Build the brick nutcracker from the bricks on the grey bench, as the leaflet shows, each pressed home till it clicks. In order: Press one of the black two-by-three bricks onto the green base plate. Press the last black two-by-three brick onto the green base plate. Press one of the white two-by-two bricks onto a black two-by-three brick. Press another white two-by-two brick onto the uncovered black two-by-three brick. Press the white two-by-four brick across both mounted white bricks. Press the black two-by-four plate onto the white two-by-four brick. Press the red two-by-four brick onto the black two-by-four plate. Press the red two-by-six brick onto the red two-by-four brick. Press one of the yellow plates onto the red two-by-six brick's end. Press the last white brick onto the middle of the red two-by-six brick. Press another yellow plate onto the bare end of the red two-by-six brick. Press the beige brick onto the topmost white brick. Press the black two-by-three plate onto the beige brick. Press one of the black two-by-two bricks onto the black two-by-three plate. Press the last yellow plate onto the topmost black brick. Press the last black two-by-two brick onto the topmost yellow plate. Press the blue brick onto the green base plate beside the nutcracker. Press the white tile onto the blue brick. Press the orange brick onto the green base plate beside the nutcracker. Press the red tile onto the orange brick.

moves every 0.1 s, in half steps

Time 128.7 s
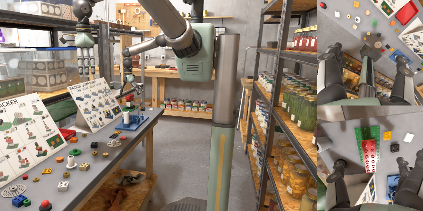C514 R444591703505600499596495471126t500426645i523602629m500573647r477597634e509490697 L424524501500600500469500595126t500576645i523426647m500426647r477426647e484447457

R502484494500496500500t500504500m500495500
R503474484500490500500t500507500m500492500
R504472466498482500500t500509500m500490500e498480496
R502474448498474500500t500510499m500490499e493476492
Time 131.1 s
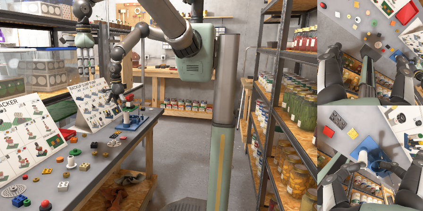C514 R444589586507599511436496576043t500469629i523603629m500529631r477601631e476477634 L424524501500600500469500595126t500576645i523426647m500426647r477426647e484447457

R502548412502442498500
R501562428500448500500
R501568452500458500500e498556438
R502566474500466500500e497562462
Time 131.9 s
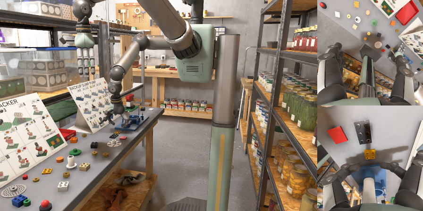C514 R444612571502599514407497537043t500469629i523603629m500529630r477601631e475495611 L424524501500600500469500595126t500576645i523426647m500426647r477426647e484447458

R502508502
R504506502
hold
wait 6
R502498504
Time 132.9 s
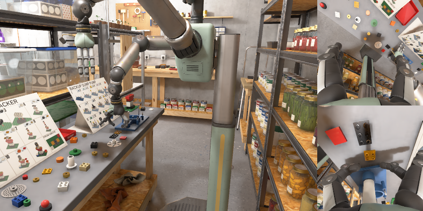C514 R444614571502599514407496537043t500469629i523603629m500529630r477601631e475497612 L424524501500600501469500595126t500576645i523426647m500426647r477426647e484447458

hold
hold
hold
R502506500
R502514500
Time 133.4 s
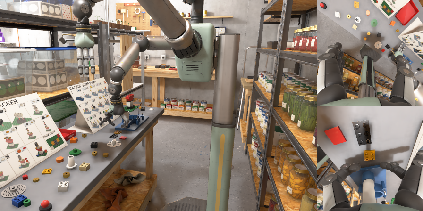C514 R444614571502599514407496537043t500469629i523603629m500529630r477601631e475497611 L424524501500600501469500595126t500576645i523426647m500426647r477426647e484447458

R502524500
R502532502
R502530502
R504522502t500503500m500498500r500502498
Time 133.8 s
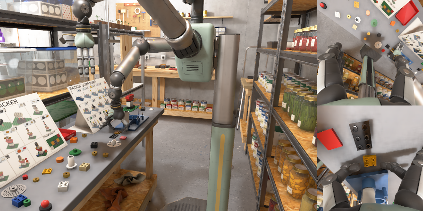C514 R444621571502599514407497537043t500469629i523603629m500529630r477601631e475502610 L424524501500600501469500595126t500576645i523426647m500426647r477426647e484447458

R502514502t500506500m500495500
R502508502t500509500m500492500e502520500
Rt500510500m500490500
Rt500501499i500499501m500498499r500502498
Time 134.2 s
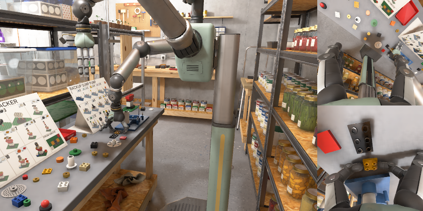C514 R444623571502599514407497537032t500475629i523603629m500524630r477600632e476505610 L424524501500600501469500595126t500576645i523426647m500426647r477426647e484447458

Rt500501499i500497503m500496498r500499500
Ri500495504m500497498r500499501
Rt500502499r500499501
Rt500503499i500497503m500497499
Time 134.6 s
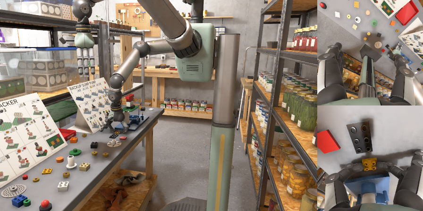C514 R444623571502599514407496537027t500476628i523598633m500521629r477597634e476505610 L424524501500600501469500595126t500576645i523426647m500426647r477426647e484447458

R504496502i500495504m500496499
R504484502r500499500
R502468502500502500500i500497502
R502450502500506500500t500504499i500498501m500495499r500499501
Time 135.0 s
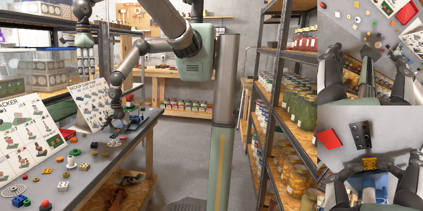C514 R444618571502599514408496538026t500477628i523594636m500520630r477596634e475503611 L424524501500600501469500595126t500576645i523426647m500426647r477426647e484447458

R504436502500514500500i500498501m500494499r500494504
R503418510500528500500t500505498i500495503m500493498
R501406520500542500500t500506498i500494504m500492497r500496503
R501402540500552500500i500494504m500490496r500495503
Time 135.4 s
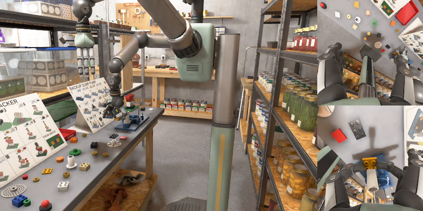C514 R444600574505599513420496560025t500478629i523589639m500520631r477591638e474492617 L424524501500600501469499595126t500576645i523426647m500426647r477426647e484447458

R502408562500558500500t500507497i500494503m500490495r500494503e503438566
R504426582500562498500t500508497i500495503m500488495r500495503e508446580
R504444592500564498500i500495503m500488494r500494503e512460585
R503460596500566500500t500509496i500495502m500487494r500494503e516468585
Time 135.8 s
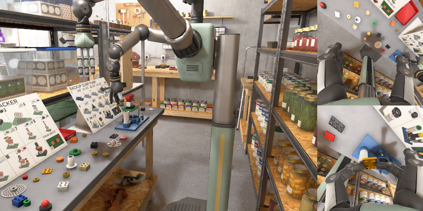C514 R444586589510599510451496587025t500478629i523584642m500520631r477585641e475480636 L424524501500600501469500595126t500576645i523426647m500426647r477426647e484447458

R503470596500564500500e520480587
R503478596500564500500i500497501r500496502
R503484594500564500500
R505488594500564498500e529496574
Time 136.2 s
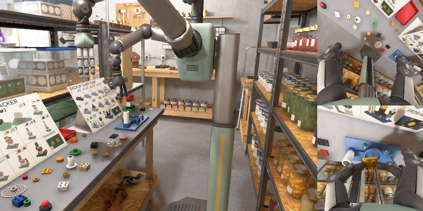C514 R443580613514599503506496600025t500478629i523579644m500520631r477579644e480478656 L424524501500600501469500595126t500576645i523426647m500426647r477426647e484447457

R505488594500564500500i500499501r500498501e533488568
R504490592500562500500e535496566
R503492594500564500500
R503494594500566500500
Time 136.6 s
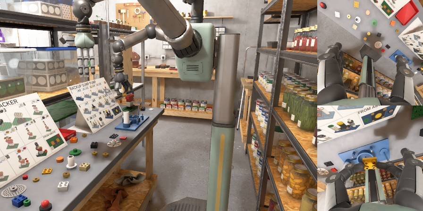C514 R443579633514599496552496585025t500478629i523578645m500520631r477578645e489477672 L424524501500600501469499595126t500576645i523426647m500426647r477426647e484447457

R503496596500566500500
R505498596502564500500
R505498598502564500500
R503498598500562502500
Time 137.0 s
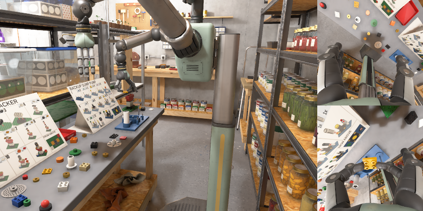C514 R443578654511599490587495549025t500478629i523578645m500520631r477578645e498480686 L424524501500600501469500595126t500576645i523426647m500426647r477426647e484447457

R505500602500564502500
R505502604500562500500
R503504604500558500500
R503508600502554500500
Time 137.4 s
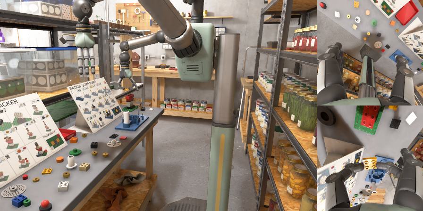C514 R443579677505599486600496505025t500478629i523578645m500520631r477578645e508484695 L424524501500600501469500595126t500576645i523426647m500426647r477426647e484447457

R504512592502548500500e519508515
R503516578502538500500e511510509
R502518562500530502500
R503526542500524500500
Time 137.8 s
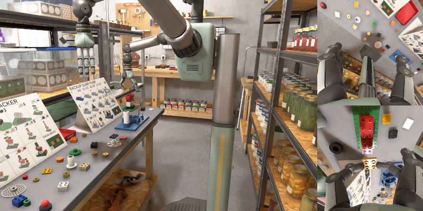C514 R443584694501599485597495477025t500478629i523578645m500520631r477578645e512487699 L424524501500600500469500595126t500576645i523426647m500426647r477426647e484447457

R502530524502516500500
R503526510
R502518500500502502500
R502508498
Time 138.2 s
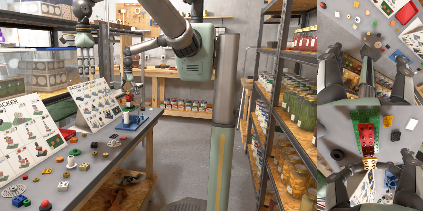C514 R443589696500599486596495472025t500478629i523578645m500521631r477578645e512490699 L424524501500600500469500595126t500576645i523426647m500426647r477426647e484447457

hold
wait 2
R502500500
hold
hold
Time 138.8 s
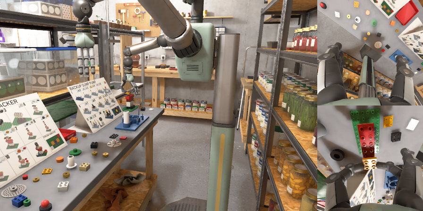C514 R443589696500599486596496472025t500478629i523578645m500520631r477578645e512491699 L424524501500600500469500595126t500576645i523426647m500426647r477426647e484447457

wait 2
R502498498
R502498496
hold
R504498498
